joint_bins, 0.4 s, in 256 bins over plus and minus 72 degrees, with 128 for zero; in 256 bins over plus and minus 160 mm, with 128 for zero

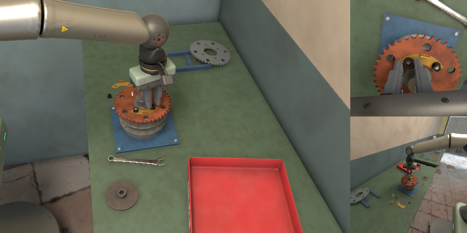R joints 25 32 34 83 -18 71 85, 601 -14 133, 0 0 -100, -96 -30 0, 17. Torso joints 426. Camera 487 -669 777, 18 66 -73, 97 -22 4

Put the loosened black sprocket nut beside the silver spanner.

117 125 110 128 138 126 204 39 128
